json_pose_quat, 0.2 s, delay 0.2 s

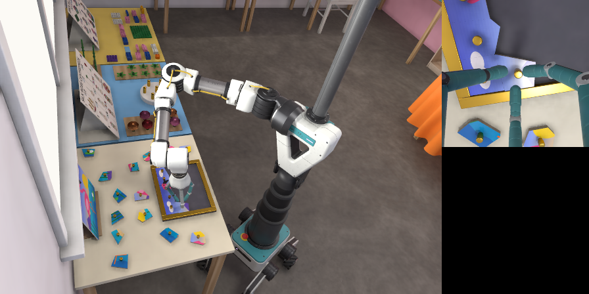R 407 -261 54, -10 5 -99, -40 91 9, 22, tips 0 -17 199, 15 9 199, -15 9 200. Base. Camera 1061 311 1328, -58 -39 -72, -67 72 16
{"arm": {"position": [0.407, -0.261, 0.054], "rotation": [0.044, 0.208, -0.977, -0.036], "gripper": 0.022, "thumb": [0.000, -0.017, 0.199], "index": [0.015, 0.009, 0.199], "middle": [-0.015, 0.009, 0.200]}, "base": [0.000, 0.000, 0.000]}

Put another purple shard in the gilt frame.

{"arm": {"position": [0.454, -0.337, 0.058], "rotation": [0.023, 0.331, -0.943, -0.016], "thumb": [0.000, -0.018, 0.199], "middle": [-0.015, 0.008, 0.200]}}
